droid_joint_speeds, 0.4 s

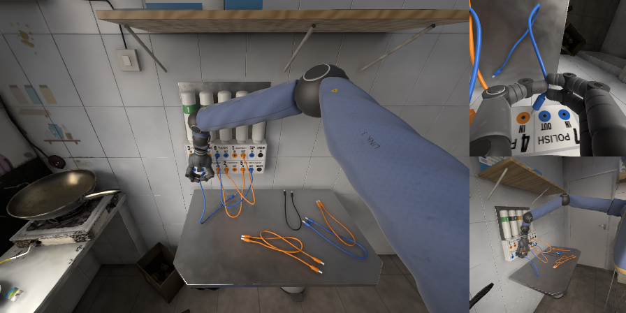R joints 108 -6 -118 75 -54 20 78, 833 287 200, 9 17 -98, -16 97 15, 0, tips 0 -12 159, 15 7 160, -15 7 160. Torso joints 714. Base. Head 7 31. Camera 148 11 773, 85 11 -52, 13 -99 0

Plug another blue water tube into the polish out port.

[0.02, 0.02, 0.03, 0.07, -0.02, -0.02, 0.04, 1.00, 0.000, -0.003, 0.003, 0.000, 0.002, 0.003, 0.000, 0.001, 0.003, 0.000, 0.000, 0.000, 0.000, 0.00, 0.00]
